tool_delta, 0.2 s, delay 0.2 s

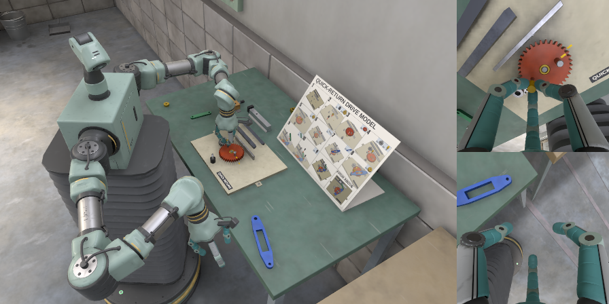R -42 922 531, 29 94 -16, -64 7 -77, 75, tips 0 -46 147, 39 23 146, -39 22 146. L -13 1003 1093, 1 100 3, 31 2 -95, 11, tips 0 12 147, 14 -8 147, -11 -6 147. Base. Camera 1057, -1 70 72, 100 1 0

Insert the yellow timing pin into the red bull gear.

R500500500500500500501t500500500i500500500m500500500 L500500513500500500489t501495498i491506495m505503497 B500500500
